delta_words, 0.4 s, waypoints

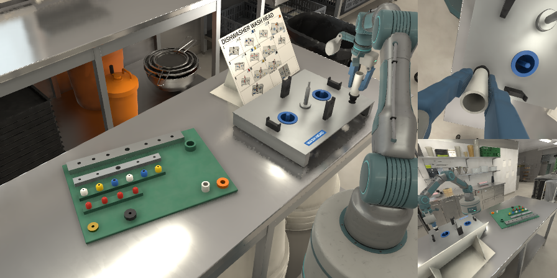R 560 899 1407, 0 100 0, -70 0 72, 30. Base. Camera 1041, 0 64 77, 100 -1 0

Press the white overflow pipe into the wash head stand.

R left 1 down 12 tipaway 0 close 30
